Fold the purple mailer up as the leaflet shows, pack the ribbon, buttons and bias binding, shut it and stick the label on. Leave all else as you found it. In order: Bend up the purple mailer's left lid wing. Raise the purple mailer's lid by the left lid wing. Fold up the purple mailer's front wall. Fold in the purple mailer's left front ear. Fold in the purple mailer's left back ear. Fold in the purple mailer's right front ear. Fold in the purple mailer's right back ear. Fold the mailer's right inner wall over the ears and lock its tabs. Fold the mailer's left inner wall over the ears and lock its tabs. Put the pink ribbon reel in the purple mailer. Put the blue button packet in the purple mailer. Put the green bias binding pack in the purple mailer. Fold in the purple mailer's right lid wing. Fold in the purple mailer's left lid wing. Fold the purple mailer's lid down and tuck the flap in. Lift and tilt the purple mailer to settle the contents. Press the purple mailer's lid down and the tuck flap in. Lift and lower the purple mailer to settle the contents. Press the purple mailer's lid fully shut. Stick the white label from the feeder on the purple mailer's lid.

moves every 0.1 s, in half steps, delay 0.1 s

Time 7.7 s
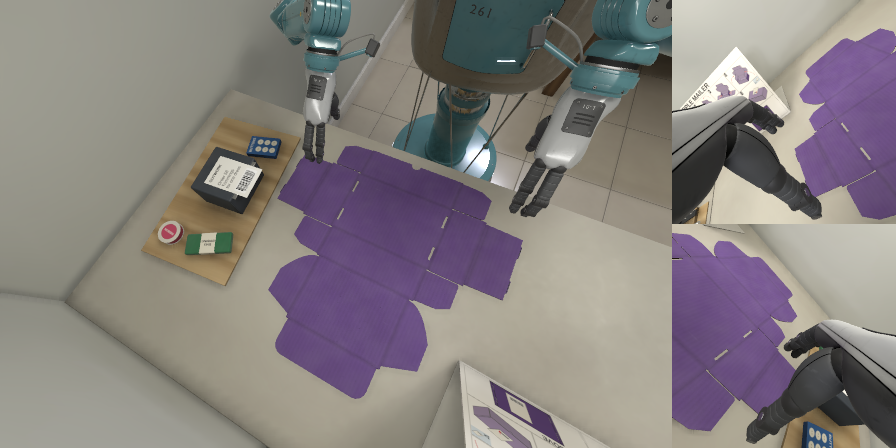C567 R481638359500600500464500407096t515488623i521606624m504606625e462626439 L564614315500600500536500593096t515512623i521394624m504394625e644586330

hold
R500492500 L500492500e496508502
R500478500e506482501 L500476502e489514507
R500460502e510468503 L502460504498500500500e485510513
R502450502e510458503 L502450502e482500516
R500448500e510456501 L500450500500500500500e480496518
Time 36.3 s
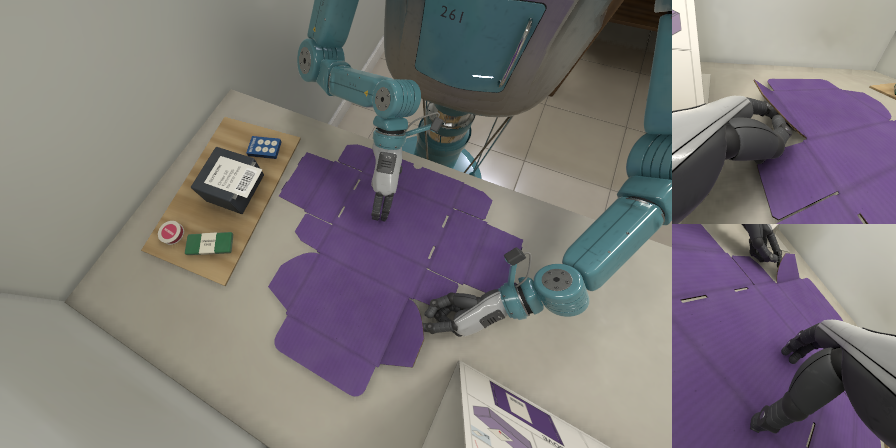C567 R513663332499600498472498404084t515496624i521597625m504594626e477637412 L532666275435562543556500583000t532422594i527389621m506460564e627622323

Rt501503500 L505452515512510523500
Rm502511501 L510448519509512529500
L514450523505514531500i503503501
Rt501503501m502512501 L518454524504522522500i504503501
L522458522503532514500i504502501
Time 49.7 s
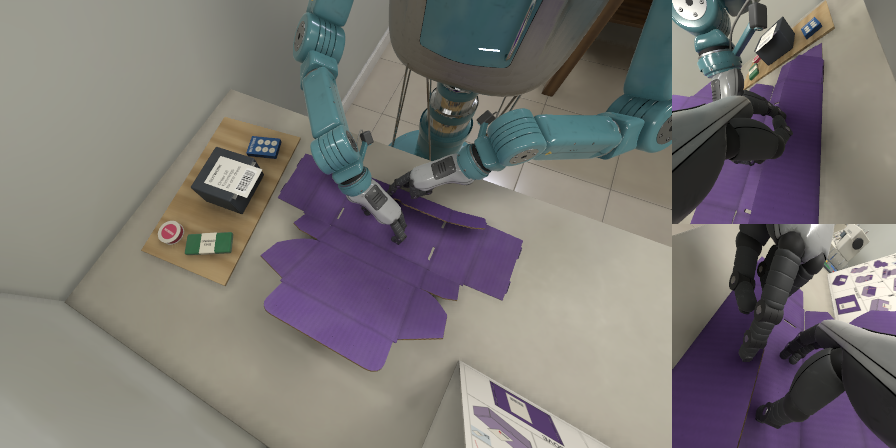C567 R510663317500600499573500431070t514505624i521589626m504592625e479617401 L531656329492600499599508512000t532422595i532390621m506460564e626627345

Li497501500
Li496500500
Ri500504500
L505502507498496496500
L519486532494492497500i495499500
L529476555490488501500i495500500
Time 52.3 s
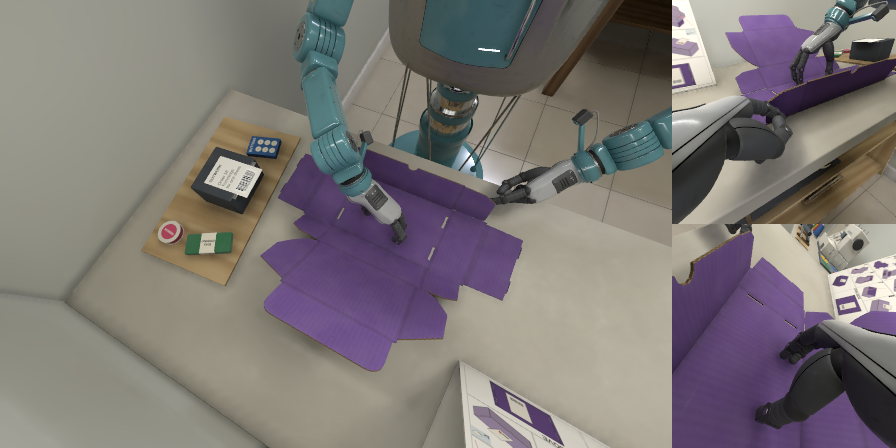C567 R510663317500600499573499432071t514505624i521589626m504593625e479617401 L579665334445576533561510579000t532422595i529390621m506460564e679599361

hold
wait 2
L498502500
hold
L498502500
hold
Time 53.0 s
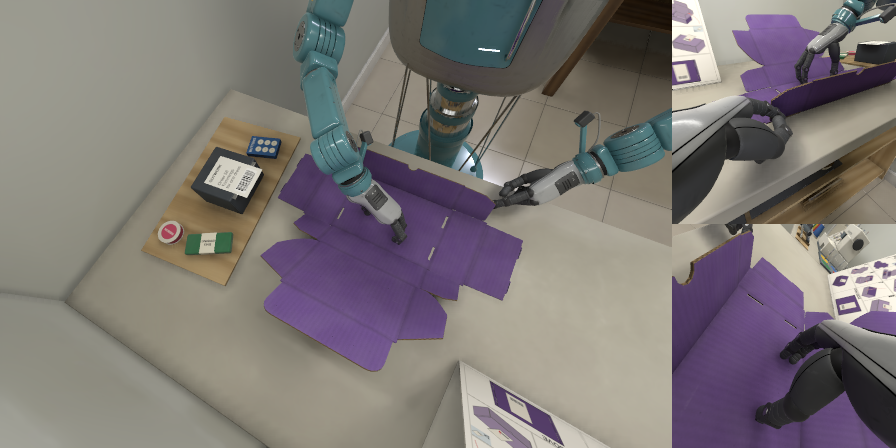C567 R510663317500600499573499431071t514505624i521589626m504593625e479617401 L579665334444576533560510579000t532422595i529390621m506460564e679599362

hold
hold
L490492475498508496500
L482484452495518491500
L481482444491524489500
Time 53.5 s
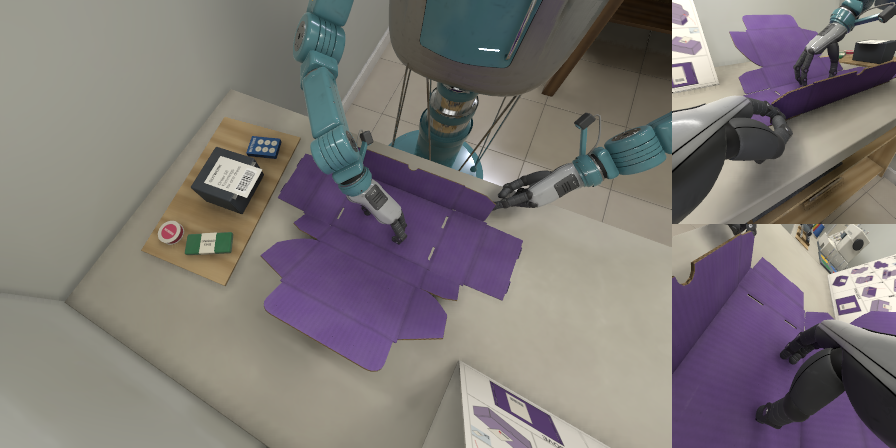C567 R510663317500600499573499431071t514505624i521589626m504593625e479617401 L577663329448578535566510575000t532422595i529391621m506460564e677597355

L483484450489528487500
L480484456487530487500i500499500
L476484460487530489500
L471486465485530489500i500498500
L467488469485530489500
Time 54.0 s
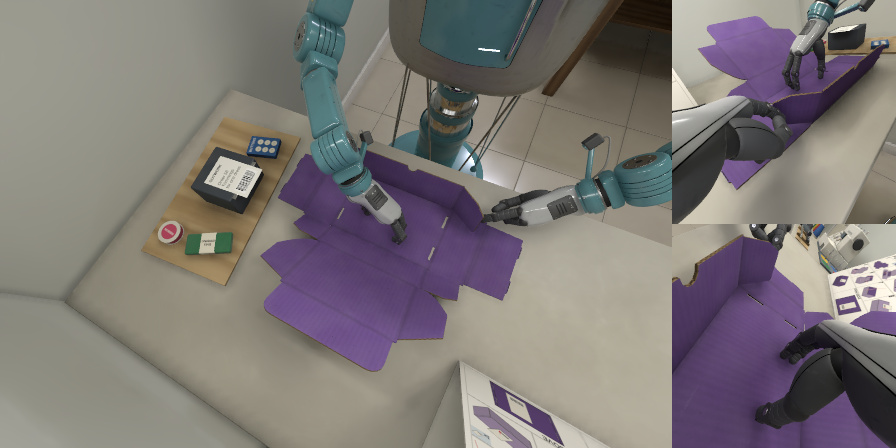C567 R510663317500600499573499432071t514505624i521589626m504593625e479617401 L572660318468587536584509553000t532422595i528391622m506460564e669600345

L464488475485530491500i501497499
L464490480485530491500
L463490486483530492500
L465492491483530492500i501497498
L466494495484532495500
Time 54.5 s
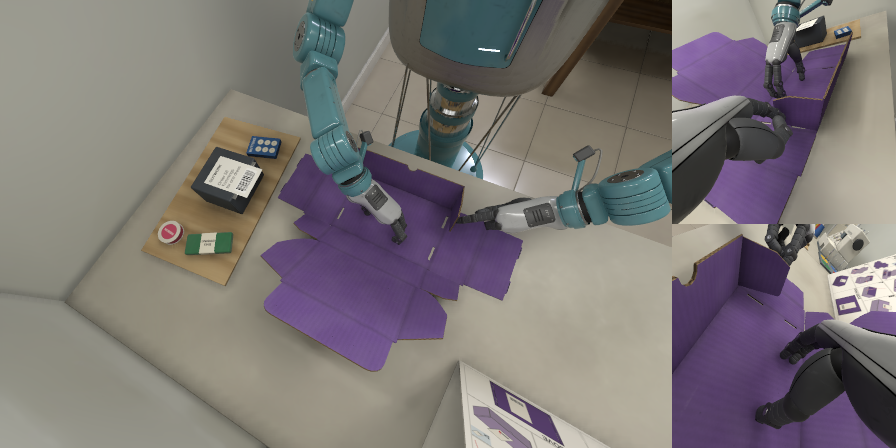C567 R510663317500600499573499432071t514505624i521589626m504593625e479617401 L563657314485595529596508525000t532422595i529390622m506460564e657605337

L470496499484532495500
L472496503484532497500i500498499
L473498506484530498500
L475500508486530499500i500499500
L477502510486532499500
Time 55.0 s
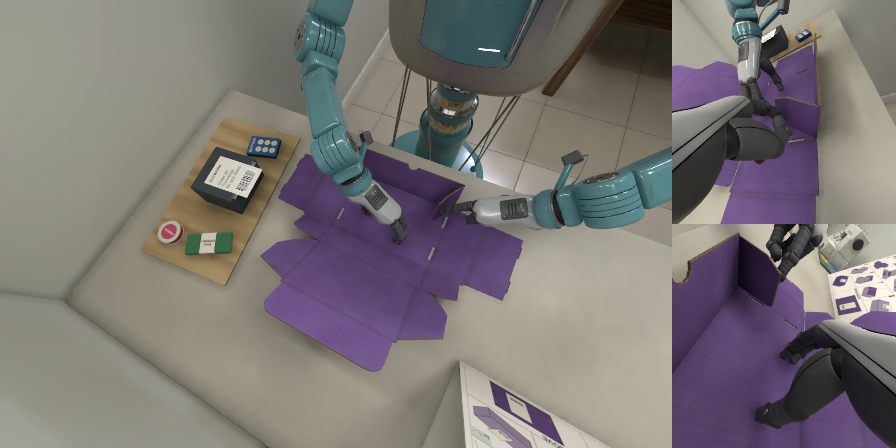C567 R510663317500600499573499432071t514505624i521589626m504593625e479617401 L557656315494598518600507495000t532422595i529389620m506460564e648607332

L479502510484532498500i501500500
L480506516486530501500
L485512531490524501500i500501500
L490518541492516501500i500501501
L495514528
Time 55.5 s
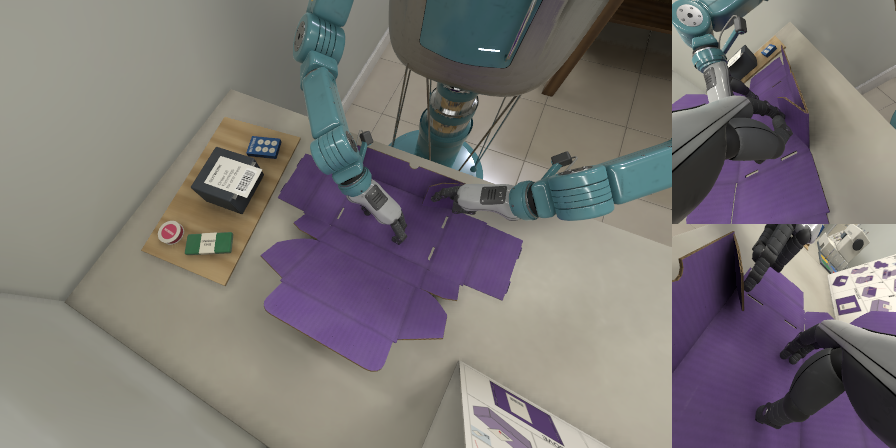C567 R510663317500600499573499432071t514505624i521589626m504593625e479617401 L552658321497600507596505471000t532422595i529390621m506460564e643609331

L497506510500502500500
L498502500
L501500494502498498500
L507492473506488499500i501499499
L512484453510478499500
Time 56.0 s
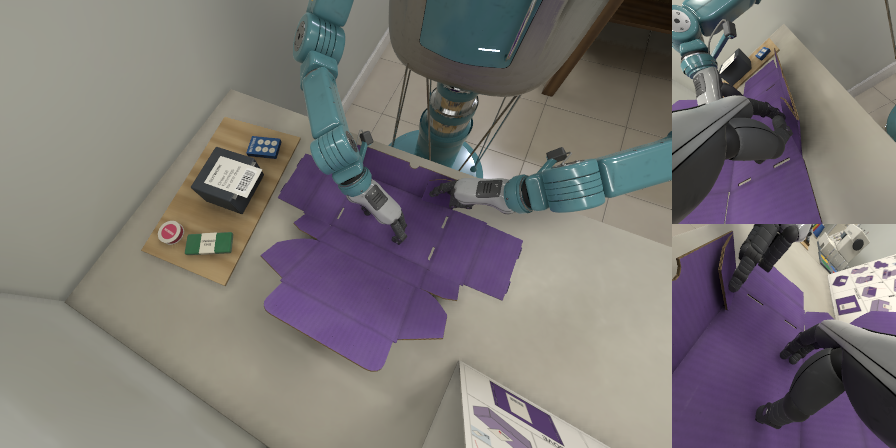C567 R510663317500600499573499431071t514505624i521589626m504593625e479617401 L553658320497600508596505474000t532422595i529390621m506460564e643609331

L516488457514472499500
L518496476516470500500i500501500
L521502486516468500500
L523502488516468502500
L525504490516468503500
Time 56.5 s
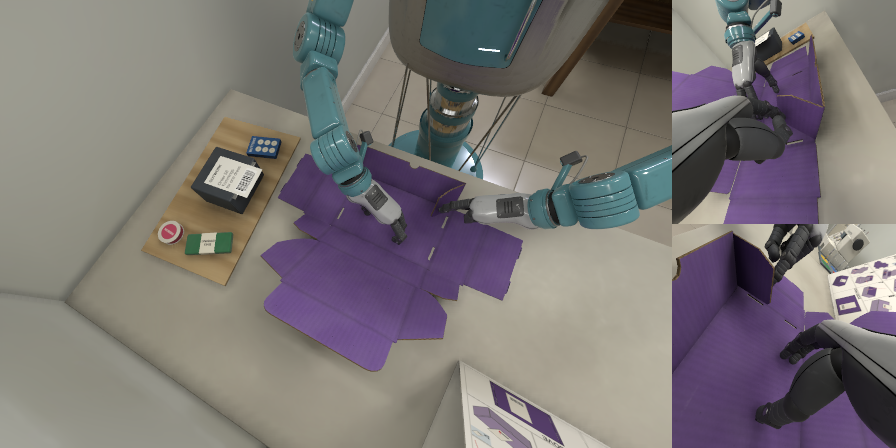C567 R510663317500600499573499432071t514505624i521589626m504593625e479617401 L558656314493597521600507502000t532422595i529390621m506460564e649607333

L525506494516468503500
L526506496516468503500
L530508497516468503500
L533508491518468504500
L534506483518470504500
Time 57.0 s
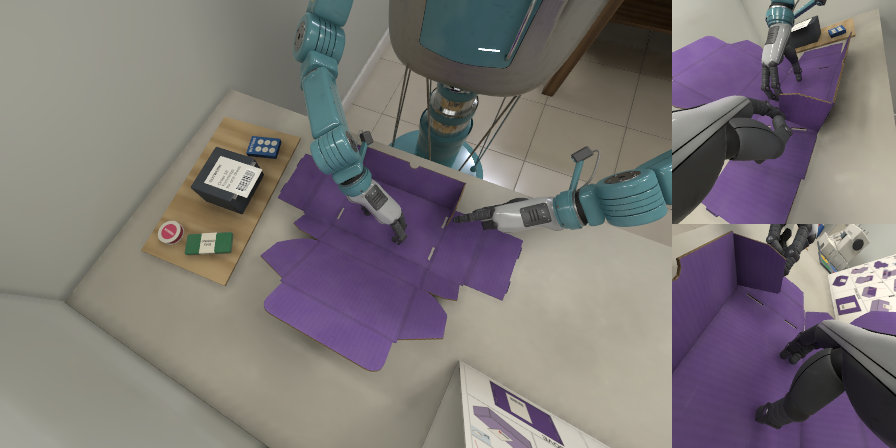C567 R510663317500600499573499432071t514505624i521589626m504593625e479617401 L566657314481593532594507533000t532422595i529390621m506460564e659605338

L533502469520470502500
L532500457520470500500
L523500444522472500500
L513504431522472504500
L494510417519474508500
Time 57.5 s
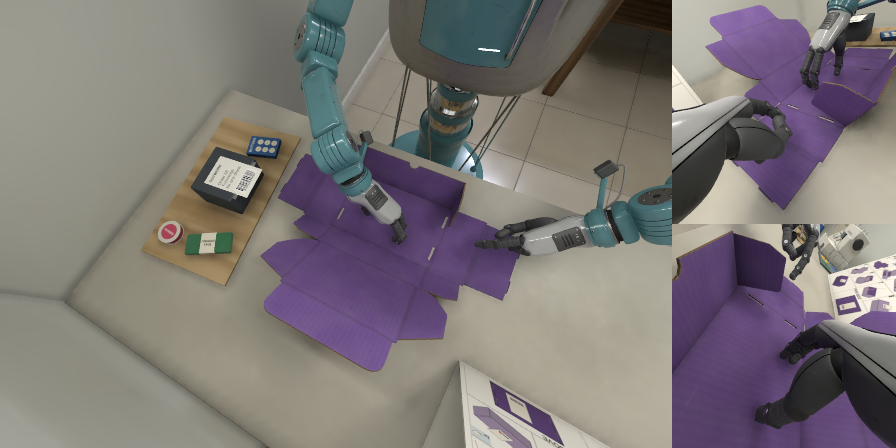C567 R510663317500600499573499431071t514505624i521589626m504593625e479617401 L572657301469585543582500558000t532422595i529390621m506460564e661604339

L477514405517478512500
L461522406515482511500
L447528421513486511500
L432534459509492507500
L428530497e443514489
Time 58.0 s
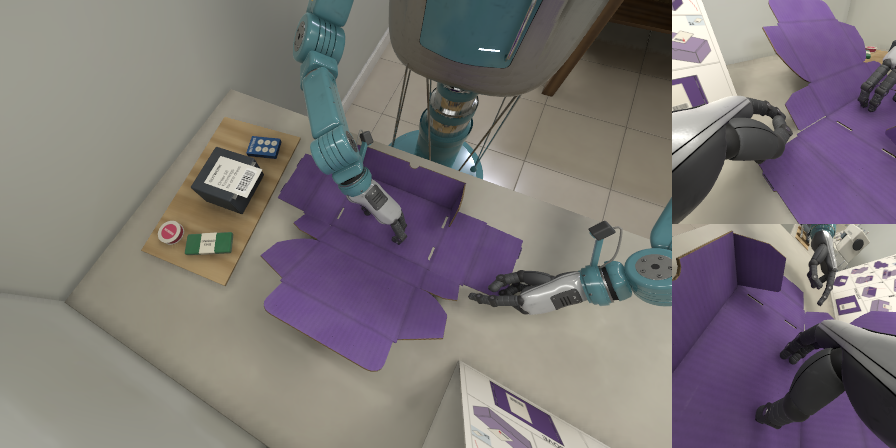C567 R510663317500600499573499431071t514505624i521589626m504593625e479617401 L560662282455575549572499569000t532422595i529390621m506460564e639612332

L460496524494508495500e496496496
L496458538487518491500e539478496
L504448547483526486500
L489454549481530486500
L466468545479528486500i500500501
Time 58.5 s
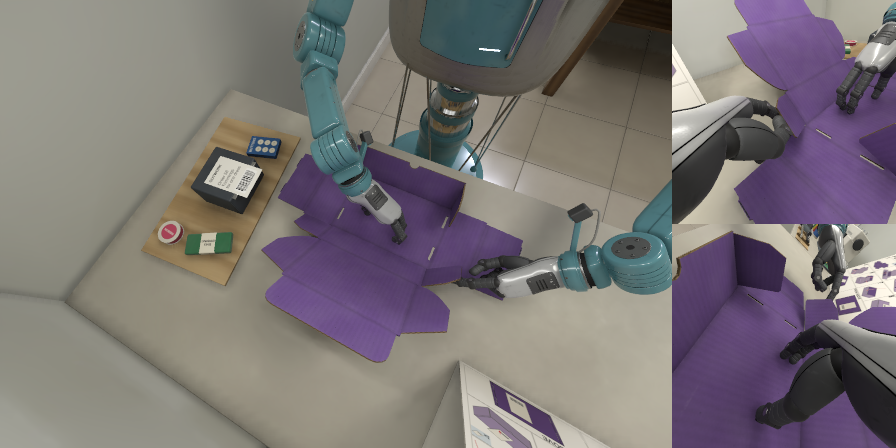C567 R510663317500600499573499431071t514505624i521589626m504593625e479617401 L556655292469583546583500556000t532422595i529390621m506460564e643607330

L446484541479520486500
L429500531481508486500
L425512523483496488500i501499500
L449512511488494495500
hold
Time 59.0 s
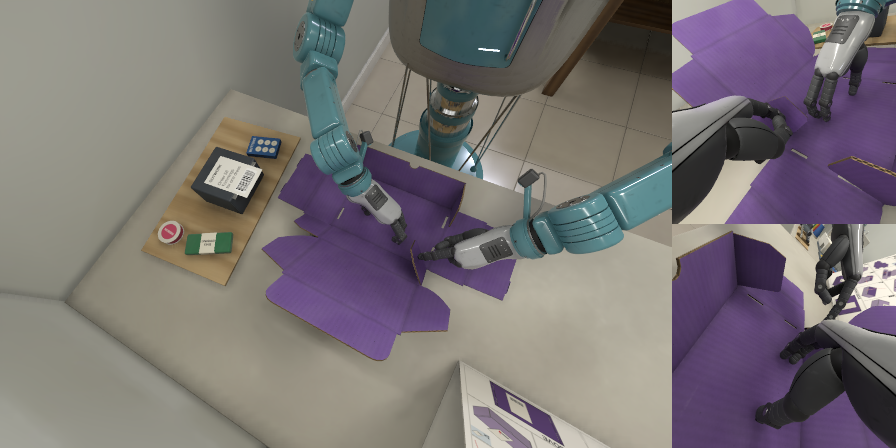C567 R510663317500600499573499431071t514505624i521589626m504593625e479617401 L541654299481593533586499552000t532422595i529390622m506460564e635608327

L498502498
Li501500500
hold
hold
Li500501499
hold
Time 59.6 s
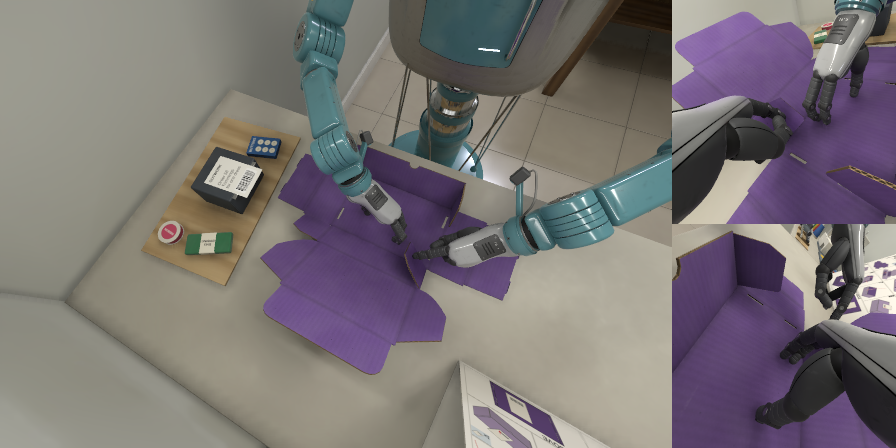C567 R510663317500600499573499432071t514505624i521589626m504593625e479617401 L541654299481593532586500552000t532422595i529390622m506460564e635608327

Li500500499
Li500500499
Li500501500
Li499501500
Li499500500
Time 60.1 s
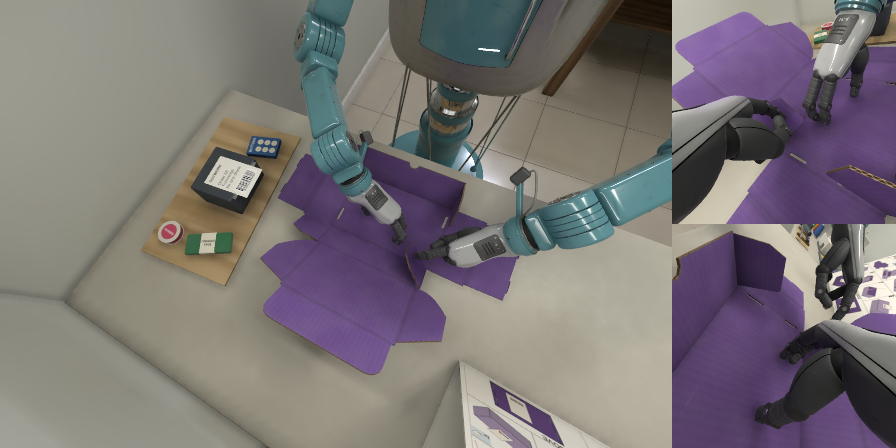C567 R510663317500600499573499431071t514505624i521589626m504593625e479617401 L541654299481593533586500552000t532422595i529391621m506460564e635608327

hold
L484516495498500498500
L459538488494496495500
L455540490494496495500
L474522496i500500501
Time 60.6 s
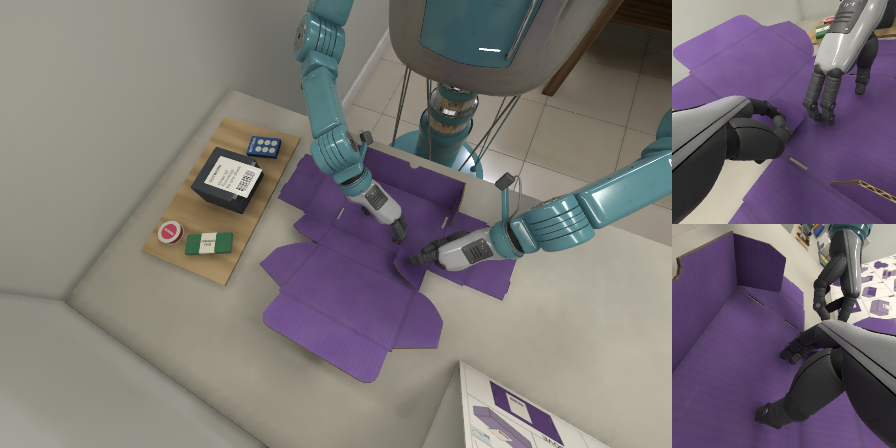C567 R510663317500600499573499431071t514505624i521589626m504593625e479617401 L535660298482594530585499553000t532422595i528391621m506460564e628611328

hold
hold
L512490499502500500500
L534470505504502502500i501499500
L556464503508506505500
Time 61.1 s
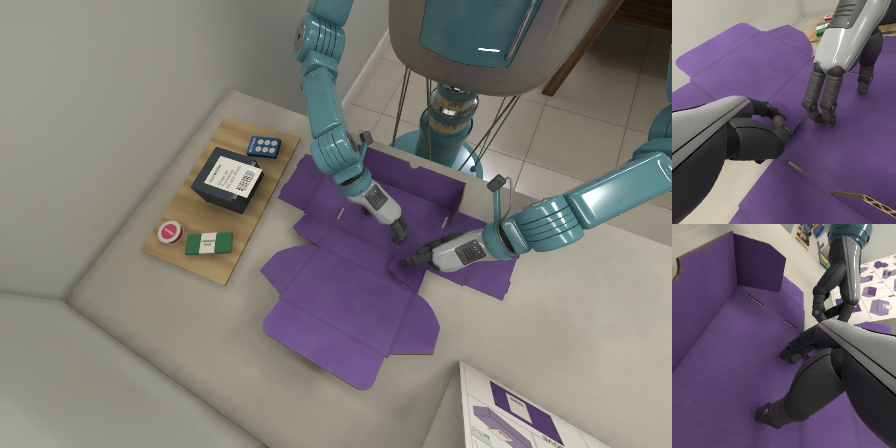C567 R510663317500600499573499432071t514505624i521589626m504593625e479617401 L537657298482594530585500553000t532422595i529391622m506460564e631610327

L569470494515510507500
L570484483519508510500
L565496472519498512500
L549504474515494509500
L521504486
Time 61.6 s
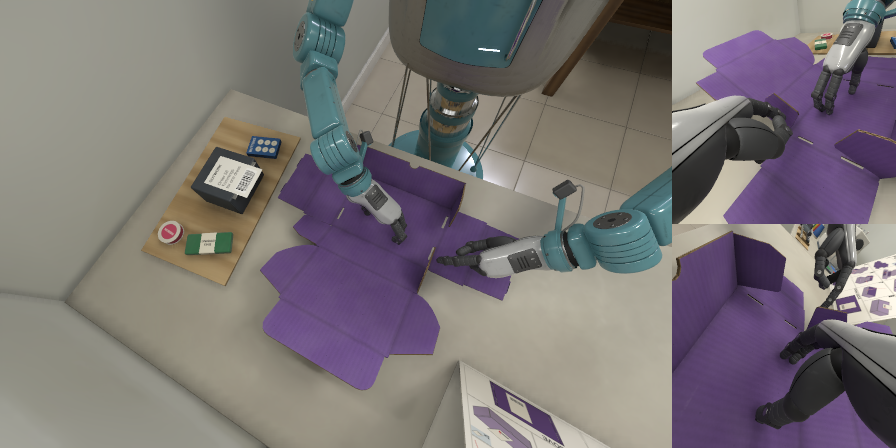C567 R510663317500600499573499432071t514505624i521589626m504593625e479617401 L554653295474586543586500551000t532422595i529390622m506460564e643606329

hold
hold
hold
L500502498
L500506482506494503500
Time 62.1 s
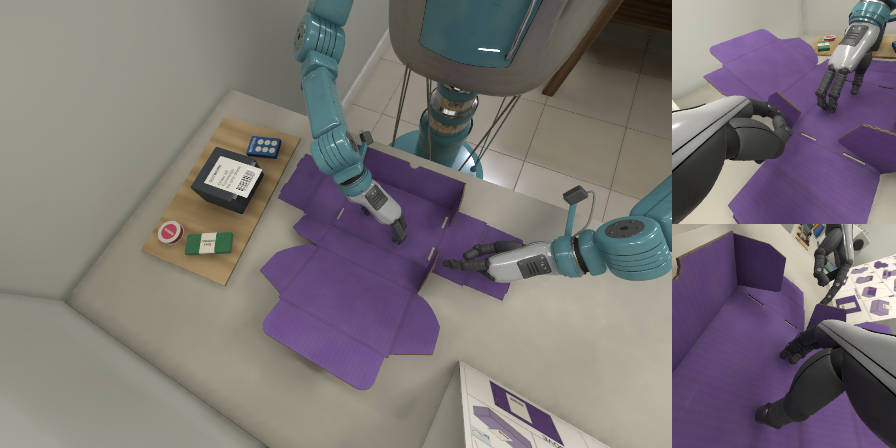C567 R510663317500600499573499432071t514505624i521589626m504593625e479617401 L554653294474586544586500551000t532422595i529390622m506460564e643606329

L502512454513486509500
L502516434519480516500
L499518428521478516500
L493518429521478516500
L484518434521478516500
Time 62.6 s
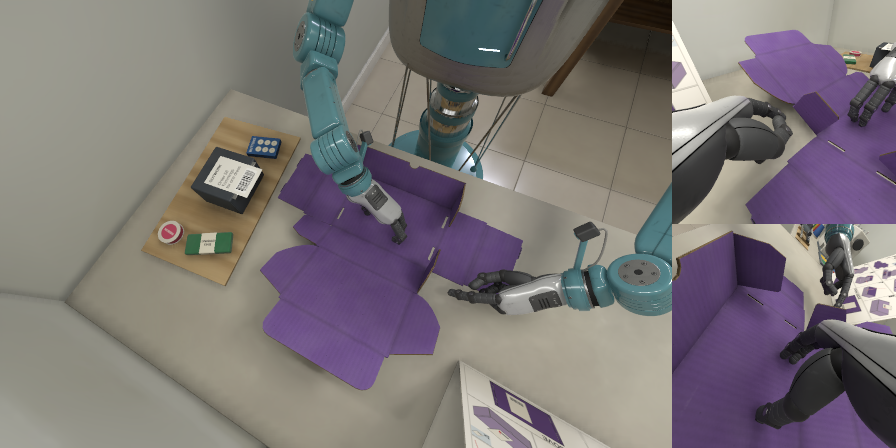C567 R510663317500600499573499431071t514505624i521589626m504593625e479617401 L554656279456574551576501565000t532422595i529390622m506460564e632609327

L473518447519480516500
L460516460517482514500
L447512483511486509500
L437508512
L451490530500502500500
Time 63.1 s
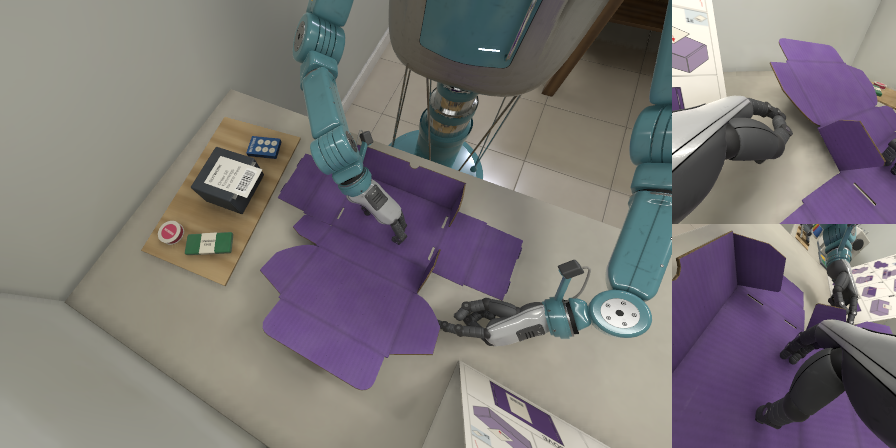C567 R510663317500600499573499431071t514505624i521589626m504593625e479617401 L541658273442561553567499574000t532422595i529390622m506460564e616609325

L483462535500512500500e538502502
L513446535500520498500e553492495
L527442537500524500500i500498499e551488495
L522464520
L507504485502498500500
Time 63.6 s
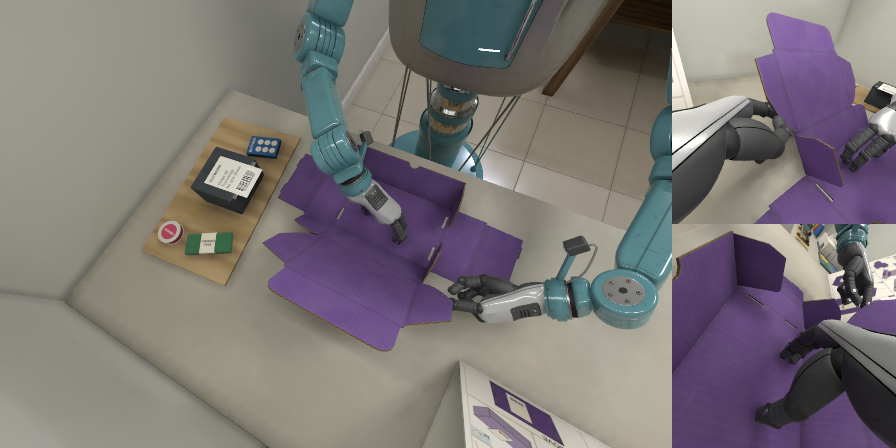C567 R510663317500600499573499432071t514505624i521589626m504593625e479617401 L543646282450562560577500564000t532422595i529389621m506460564e626608325

L509526465502490500500
L530520461i500501500
L549504466
L559496473500502500500
L546494480i500501500
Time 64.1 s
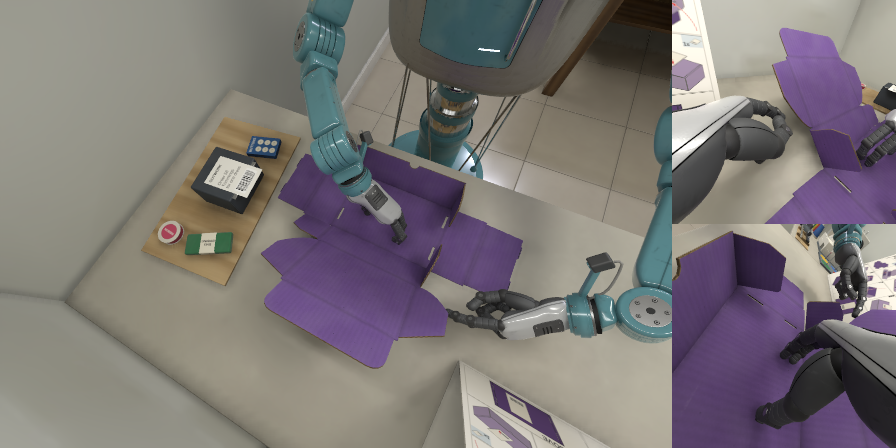C567 R510663317500600499573499431071t514505624i521589626m504593625e479617401 L552649274448561559574500567000t532422595i529390621m506460564e625606323

L523496488
hold
L498502500
hold
hold
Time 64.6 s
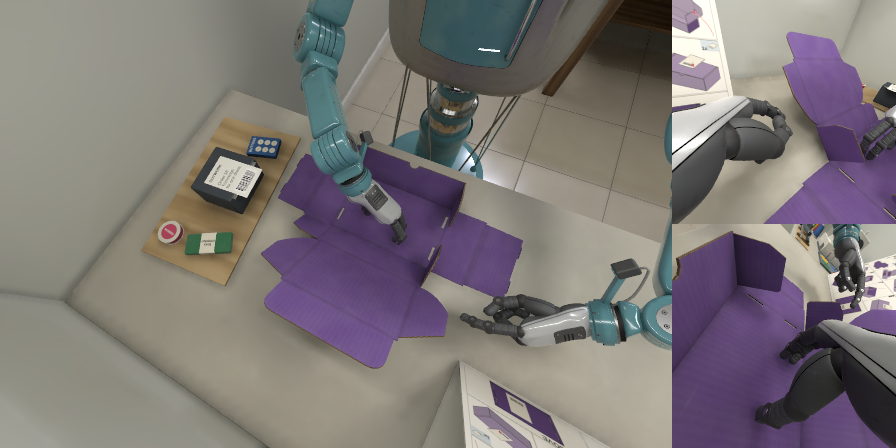C567 R510663317500600499573499431071t514505624i521589626m504593625e479617401 L555648272448562559575500567000t532422595i529391621m506460564e626605323

hold
R491486513 L504458498
R484446523502504500500t501495500i500505499m500502500 L508416501498502498500
R475412530500508500500t501494500i501505500m500504501 L505414515489506493500
R466414545500510500500t501493500i500506500m500505501 L495438532479512488500
R459426556500512496500m500504500 L486470541473514485500
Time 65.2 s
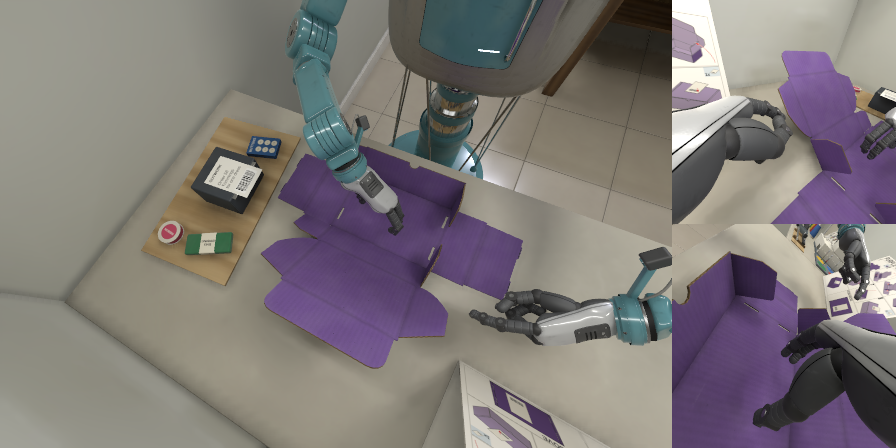C567 R506651322499600500570500429082t515499624i521596625m504595625e471616407 L556634274452567557577500564000t532422595i529391621m506460564e636601323

R458438564501516492500 L480490542469516483500e530486503
R461462575503524488500 L480500542469516483500
R466484583503528484500 L480502542469516483500
R472500588504530482500 L480504544469516483500
R474504586504532480500 L480502542469516483500
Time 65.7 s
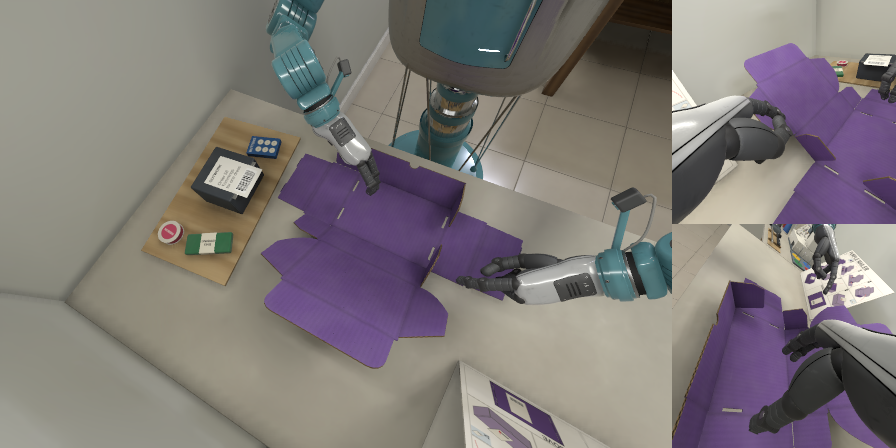C567 R496639342509600500554495416089t515495624i521599626m504598625e461618429 L552633285472587540585504552000t532422595i529391621m506460564e642598323

R474504586504532480500 L480502542471516483500
R472504586504530482500 L478504544471516483500
R472504588504530482500 L480504544469516483500
R474504588504530480500 L480504544469516483500
R474504586504532480500 L480504544469516483500
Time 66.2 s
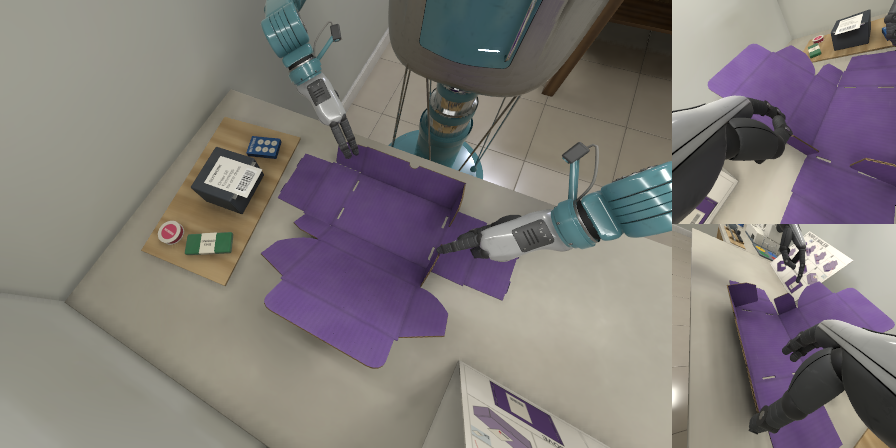C567 R489640365526596497526490404089t515495624i521599626m504598625e459614461 L547634296491598516593503538000t532422595i529391621m506460564e641597322

R474504580503530484500e516462610 L480504542471514483500
R485504551503518490500 L488502525483508490500
R496502518
hold
R500502500
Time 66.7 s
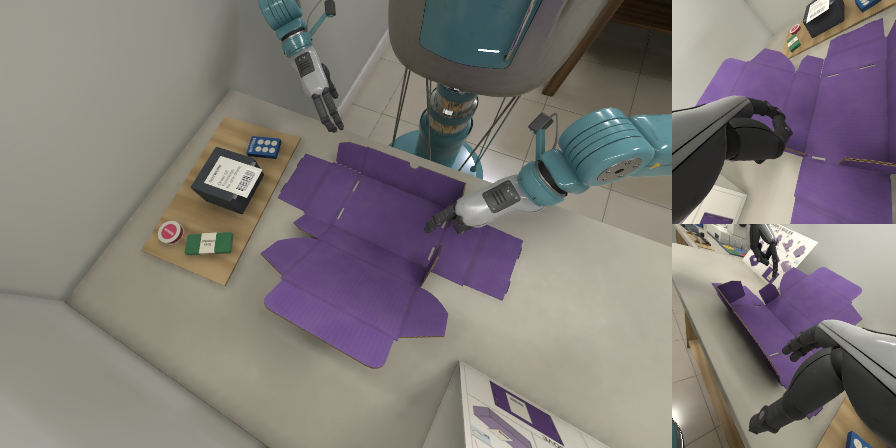C567 R486640378535593493508490401089t515495624i521599626m504598625e462609476 L545634302500600500595500530000t532422595i529391621m506460564e638598321

hold
hold
hold
R500502500 L502502502
hold
R500502500
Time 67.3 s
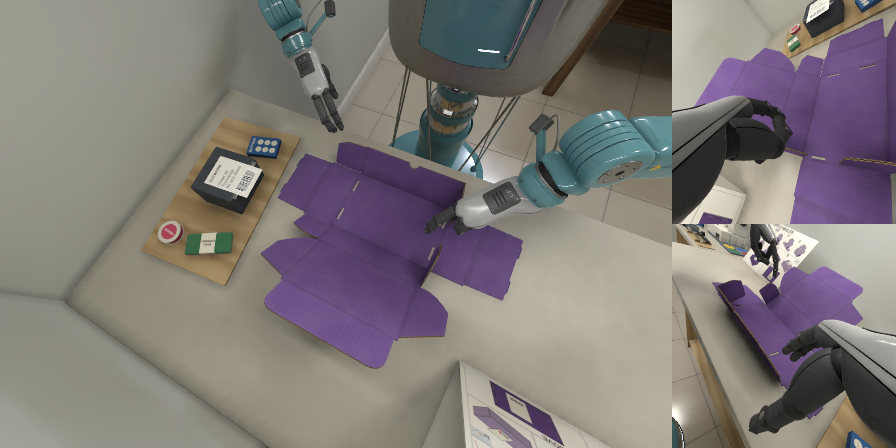C567 R486640378535594494509490401089t515495624i521599626m504598625e462609476 L545635302500600501595500530000t532422595i529391621m506460564e638598321

hold
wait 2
Lt500501502m500500501
Lt499515515i498501501m500503511
Lt494544530i495503503m499490541
Lt489571529i493504503m499459557
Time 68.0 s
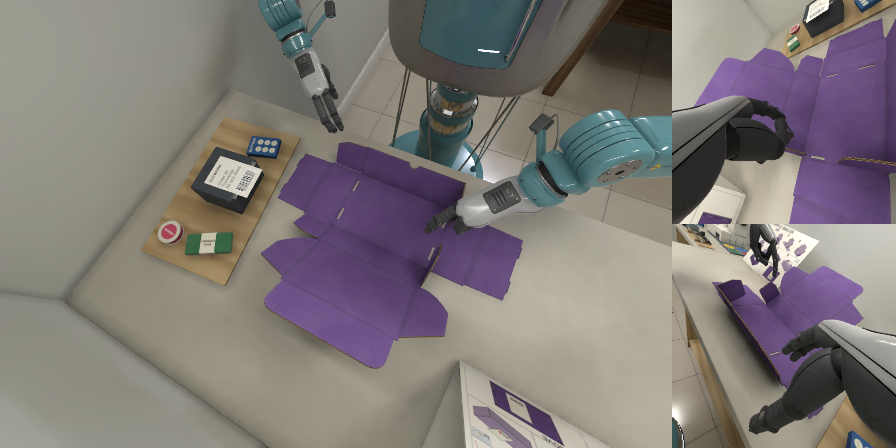C567 R486641378535594494509490401089t515495624i521599626m504598625e462609476 L545635302500600501595500530000t532435609i527391622m506463577e638598321

Lt487568517i494505503m498435549
Lt487550502i497502501m499442524
Lt492529495m500467504
Lm500487499
hold
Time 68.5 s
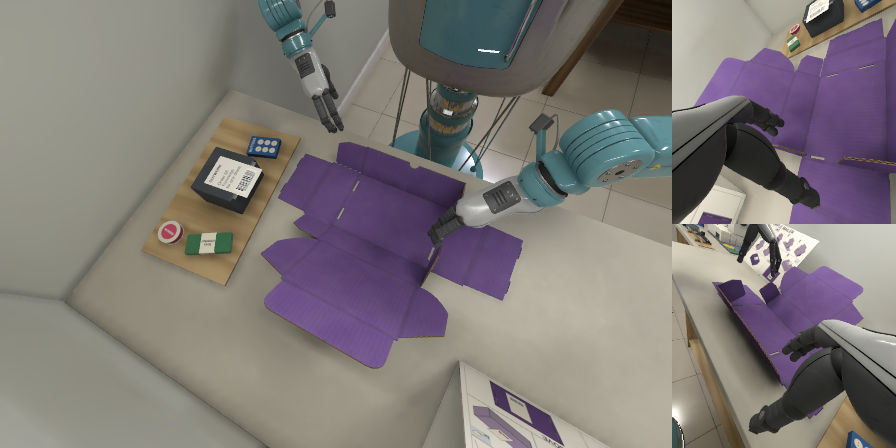C567 R486641378535594494509490401089t515495624i521599626m504598625e462609476 L545635302500600501595500530096t516509624i522394624m504396626e638598321

Lt499503499
Rt517509502i501507498m500504500
Rt546536495i502519493m500514499
Rt558565478i505536480m500535492
Rt539584459i505536476m501543484
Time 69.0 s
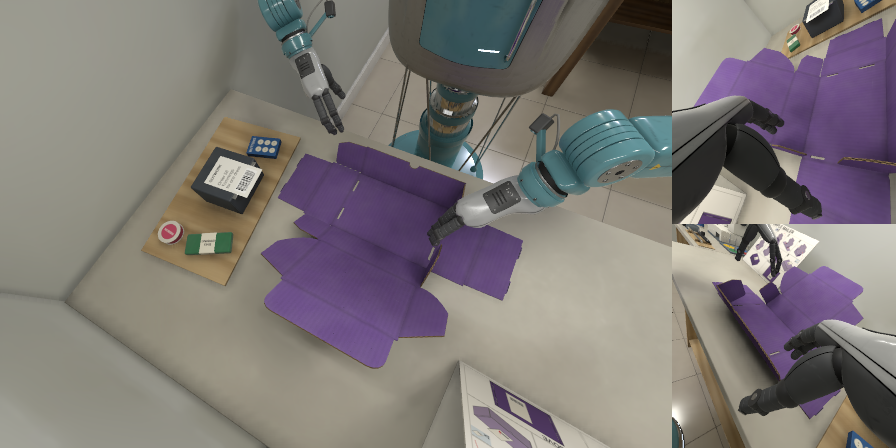C567 R486641378535594494509490401077t558523622i523617619m504613624e462609476 L545635302500600501595500530096t515512623i522394624m504394626e638598321

Rt500579454i504524481m501536482
hold
Rt487521486i501503496m500508493
Rt495503500i501499501m500495504
Rt495493509i502488511m500449521
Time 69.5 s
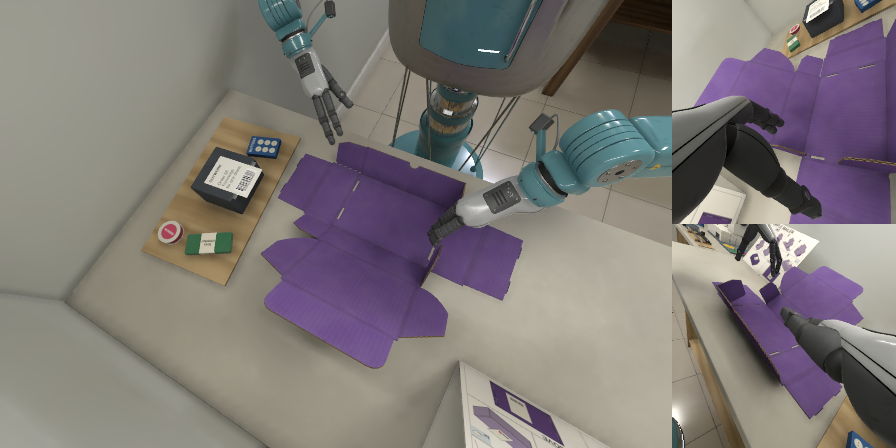C567 R486641378535594494509490401031t562599577i527641600m504649607e462609476 L545635302500600501595500530096t515512623i522394624m504394626e638598321

Rt486487515i502481516m501402500
Rt477482514i502478516m501402459
Rt476486509i501484510m500439442
Rt484491503i500489506
Rt493496500i500491504
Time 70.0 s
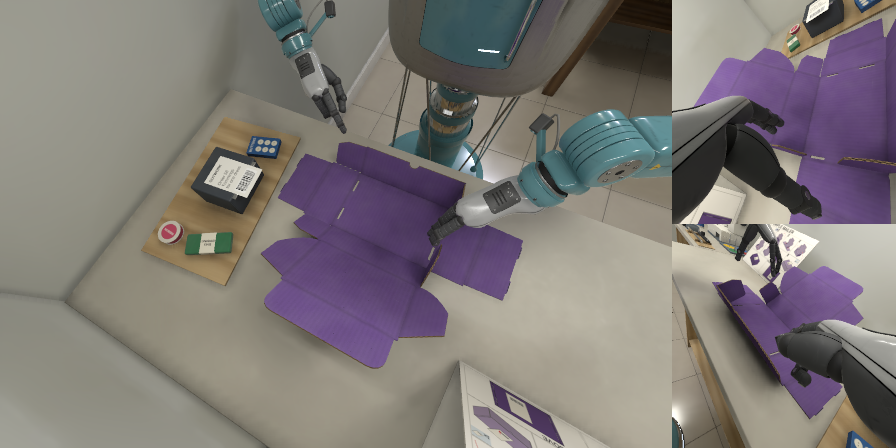C567 R486641378535594494509490401000t535581594i529616619m505540572e462609476 L545635302500600501595500530096t515512623i522394624m504394626e638598321

Rt498497501m500500493
R500504502500502498500t500498501m500501494 L496500502500504500500t500492502i500503501m500503500
R505520513499510490500 L479500512500516500500t500486501i500508501m500508499
R510538525498520480500t500499500 L460502520500530500500t500484501i500511501m500512500
R509548533498524476500 L451502526500536500500t500488500i500513500m500512500
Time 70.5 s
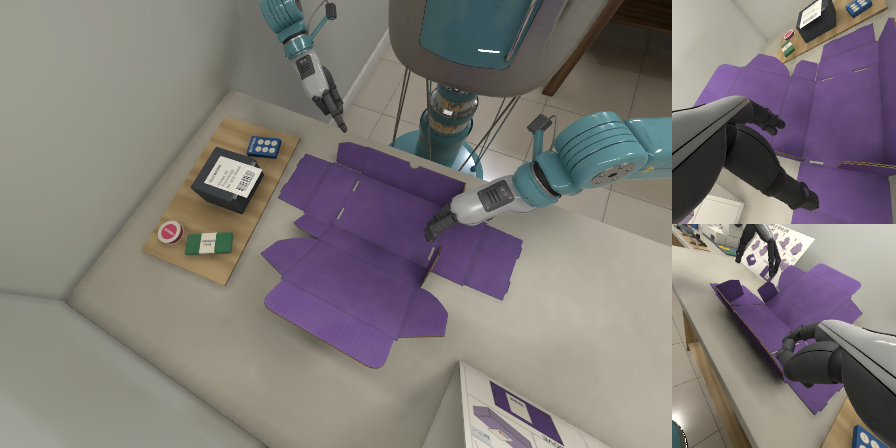C567 R487645381541591490501489401000t533578595i529610621m505541564e466610481 L540635305500600501598500518084t515500624i521402626m504401625e634598320

R509550531498526476500 L449502527498538500500t500488500i500511500m500513500
R510554523498526476500 L449502525498538500500t500494500i500512500m500512500
R511560511496526478500 L449502525500538500500t500494500i500510500m500511500
R513572487496524478500 L449510525500538500500t500496500i500505500m500505500
R513574467498520480500 L452522524500536500500t500499500i499500500m501500500
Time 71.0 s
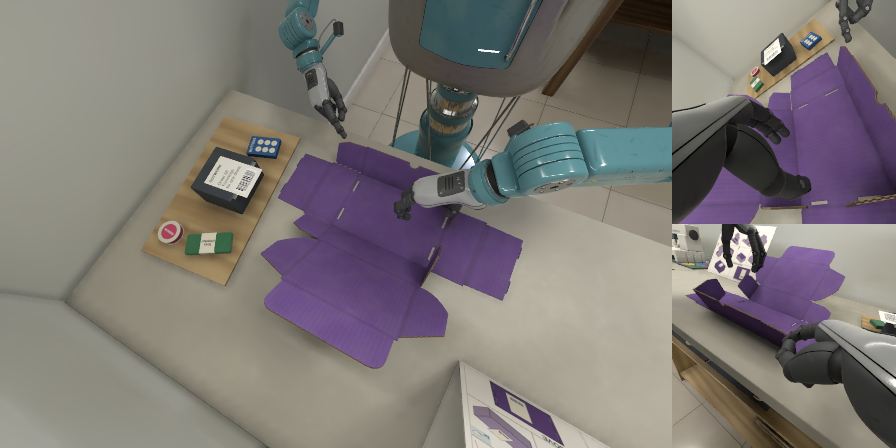C567 R491660384557579476475489404000t533578595i529610621m505541564e482615489 L527636312501600500599499483056t515489624i521418625m504418625e619599318

R509548473499512488500 L464556517500528498500t500492500i500504500m500502500
L479588510500516498500t500499500i500502500
L491604507498506498500t500494500i500505500
L498602504498502498500t500502500i500499500
R500500500 L500576500i500499500e493520515
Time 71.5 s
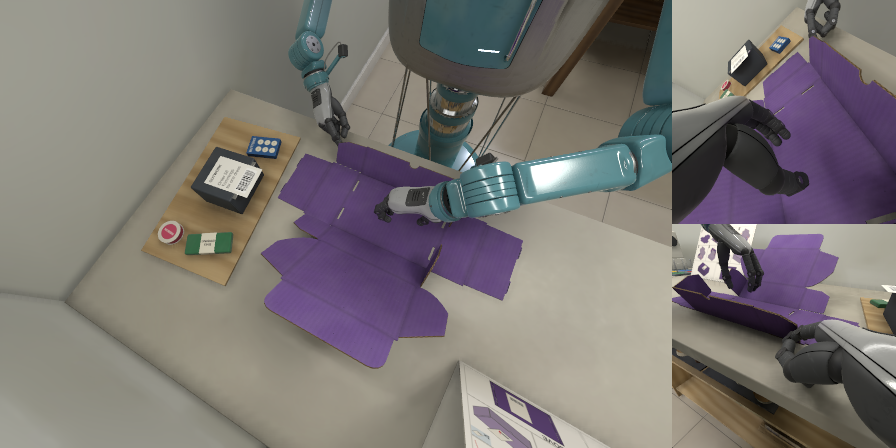C567 R492666380559576473469490405000t533578595i529610621m505541564e485619486 L521658315503600499595497469049t515484624i521421626m504419625e611606323

L500544500
L502526498
L502524500
L504524498
hold
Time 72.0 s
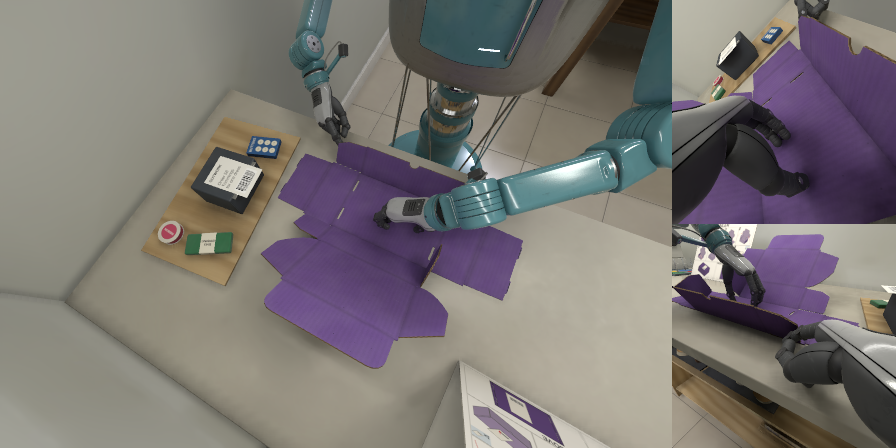C567 R492666381559576473469490405000t533578595i529610621m505541564e485619485 L521663315501600500595499469050t515486624i521422625m504421625e610608325

Lm500498501
Li499497501m500497501
hold
Li499496501
R498500498 Lm500496501
R496498496 Li499495501
hold
R498500498 Lt500501500m500496501
Li499494500
